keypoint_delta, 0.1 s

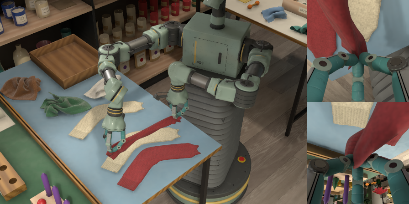R -191 1192 1105, -12 91 -39, 69 -21 -69, 2, tips 0 -10 145, 7 4 143, -7 4 143. L 80 1190 1304, 0 100 0, -64 0 77, 0, tips 0 11 145, 6 -4 143, -5 -2 142. Base. Camera 1315, -1 65 76, 100 2 0

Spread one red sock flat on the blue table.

R501506498503498497497500503t500512494i486492491m514492491 L502506499t500487493i487508492m511506492 B500500500
